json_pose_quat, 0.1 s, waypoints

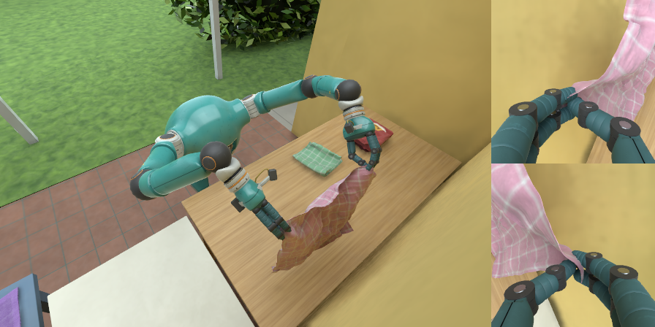R 711 -206 1240, 80 21 -55, 59 -37 72, 0, tips 0 -6 146, 12 4 147, -12 7 148. L 729 139 1240, 76 -33 -56, -64 -30 -71, 0, tips 0 3 145, 12 -3 147, -12 -3 147. Base. Camera 832 -432 1763, -49 42 -76, 63 77 2
{"right": {"position": [0.711, -0.206, 1.240], "rotation": [0.180, 0.703, 0.533, 0.436], "gripper": 0.000, "thumb": [0.000, -0.006, 0.146], "index": [0.012, 0.004, 0.147], "middle": [-0.012, 0.007, 0.148]}, "left": {"position": [0.729, 0.139, 1.240], "rotation": [0.140, -0.668, 0.576, -0.450], "gripper": 0.000, "thumb": [0.000, 0.003, 0.145], "index": [0.012, -0.003, 0.147], "middle": [-0.012, -0.003, 0.147]}, "base": [0.000, 0.000, 0.000]}

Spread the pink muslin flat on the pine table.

{"right": {"position": [0.708, -0.204, 1.241], "rotation": [0.181, 0.702, 0.533, 0.437], "thumb": [0.000, 0.017, 0.134], "index": [0.012, -0.013, 0.139], "middle": [-0.012, -0.012, 0.139]}, "left": {"position": [0.726, 0.141, 1.242], "rotation": [0.142, -0.667, 0.574, -0.452], "thumb": [0.000, -0.016, 0.134], "index": [0.012, 0.014, 0.139], "middle": [-0.012, 0.013, 0.139]}, "base": [0.021, -0.002, 0.000]}
